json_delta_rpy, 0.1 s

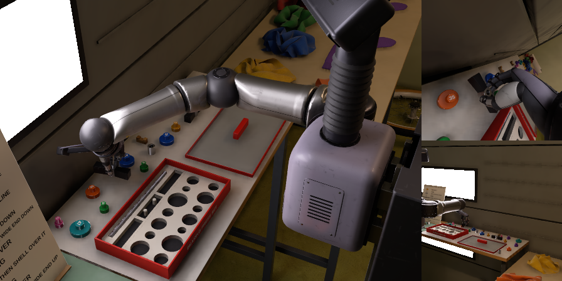R 580 -17 57, 0 -1 -100, 36 -93 2, 16, tips 13 24 105, 20 53 105, 5 53 105, -9 34 51. Base. Camera -87 762 914, 36 -70 -61, -89 -46 0

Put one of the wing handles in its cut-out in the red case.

{"arm": {"position": {"x": -7.4, "y": 6.6, "z": 3.3}, "rotation": {"roll": -0.6, "pitch": 0.2, "yaw": 3.7}, "grip": 0.01, "thumb": {"thumb_x": -0.1, "thumb_y": 1.4, "thumb_z": -0.9}, "middle": {"middle_x": -0.1, "middle_y": -1.7, "middle_z": -0.3}, "ring": {"ring_x": 0.0, "ring_y": 0.0, "ring_z": -1.1}}}
